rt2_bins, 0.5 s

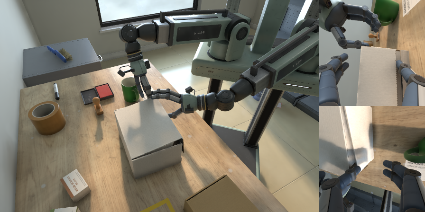R 388 -432 109, 23 34 -91, -69 -60 -40, 51, tips 0 -34 145, 12 34 146, -12 34 146. L 434 -363 105, 19 -96 -22, -16 19 -97, 109, tips 0 64 146, 12 -62 147, -12 -62 147. Camera 977 -175 619, -71 -24 -67, -32 95 -1

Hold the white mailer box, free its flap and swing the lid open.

0 128 129 122 129 129 128 176 128 129 129 128 128 128 128 128 128 120 137 135 90 95 116 34 128 128 128 128 128 128 128 128 128
